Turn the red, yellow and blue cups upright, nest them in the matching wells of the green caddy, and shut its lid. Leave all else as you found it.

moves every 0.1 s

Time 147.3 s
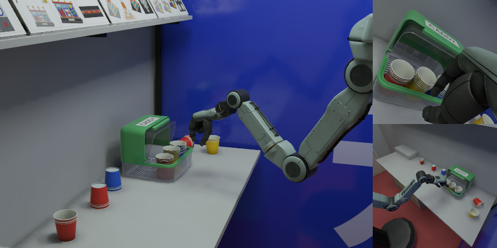C515 R512644716482597516426475562010t519535649i521577650m508552589r487548579e600647644

B500500493
B500500481
R501500501 B500500467
B500500456
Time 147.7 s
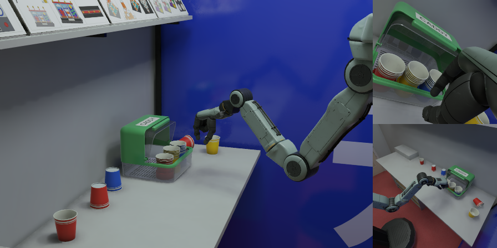C515 R519644723483597517429476566010t519535649i521577650m508552589r487548579e602647647

B500500449
R501500501 B500500444
B500500443
B500500446
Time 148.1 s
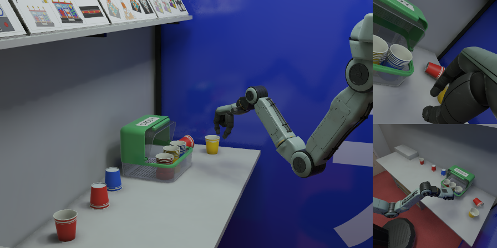C515 R538644742485597519439476576010t519535649i521577650m508552589r487548579e611646656

B500500453
B500500462
R499500499 B500500474
B500500487
